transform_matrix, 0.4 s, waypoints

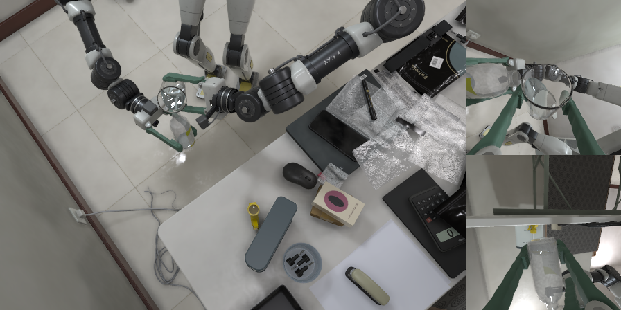R 598 100 27, 36 93 -4, -92 35 -17, 49. L 514 64 144, -9 -94 -33, -53 -24 82, 72. Camera 906 405 985, -29 -15 -94, -28 96 -7
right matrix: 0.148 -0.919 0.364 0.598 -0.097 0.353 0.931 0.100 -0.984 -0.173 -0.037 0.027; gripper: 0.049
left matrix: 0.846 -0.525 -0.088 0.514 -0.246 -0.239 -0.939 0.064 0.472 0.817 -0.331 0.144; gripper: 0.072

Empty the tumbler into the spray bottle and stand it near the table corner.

right matrix: 0.148 -0.919 0.364 0.598 -0.097 0.353 0.931 0.100 -0.984 -0.173 -0.037 0.028; gripper: 0.046
left matrix: 0.899 -0.421 -0.121 0.514 -0.219 -0.194 -0.956 0.064 0.379 0.886 -0.267 0.150; gripper: 0.070
